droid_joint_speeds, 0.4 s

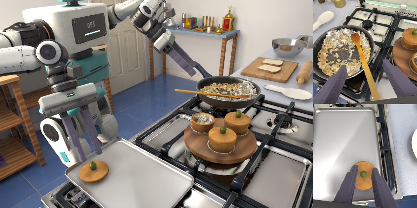R joints 81 85 -77 119 -113 80 62, 463 -453 122, 42 -21 -88, -46 -89 0, 30. L joints 114 4 -107 89 -110 84 103, 585 7 209, 68 19 -71, 27 -96 0, 80. Torso joints 381. Base. Camera 811 -785 493, -38 80 -47, 91 42 -3

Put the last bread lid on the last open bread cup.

[-0.13, -0.01, -0.08, 0.01, -0.16, -0.15, 0.09, 0.79, 0.00, 0.00, 0.00, 0.00, 0.00, 0.00, 0.00, 0.38, 0.000, 0.000, 0.000, 0.000]
